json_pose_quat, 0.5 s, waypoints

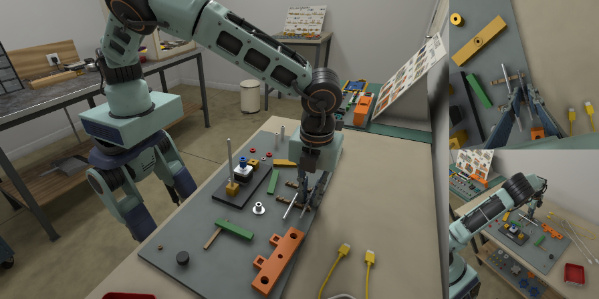R 624 3 36, 0 14 -99, 100 -1 0, 18. Base. Camera 714 -480 475, -48 70 -53, 85 53 -7
{"arm": {"position": [0.624, 0.003, 0.036], "rotation": [0.049, -0.708, -0.703, -0.049], "gripper": 0.018}, "base": [0.000, 0.000, 0.000]}

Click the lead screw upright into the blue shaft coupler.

{"arm": {"position": [0.623, 0.003, 0.035], "gripper": 0.000}}
